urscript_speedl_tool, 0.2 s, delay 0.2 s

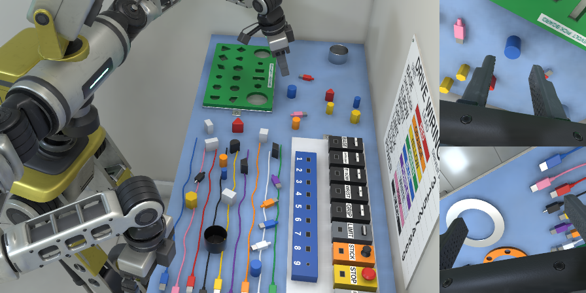R -120 818 522, 0 100 0, 36 0 93, 110. L 172 845 1205, 27 96 0, -10 3 99, 40. Base. Camera 1800, 0 69 72, 100 0 0

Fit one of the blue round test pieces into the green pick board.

speedl(in_tool([0.000, 0.000, 0.000, 0.00, 0.00, 0.00]), a=5) # right
rq_move(0) # right
speedl(in_tool([-0.034, -0.006, 0.067, -0.09, 0.40, -0.18]), a=5) # left
rq_move(166) # left
set_base([0.000, 0.000, 0.00])
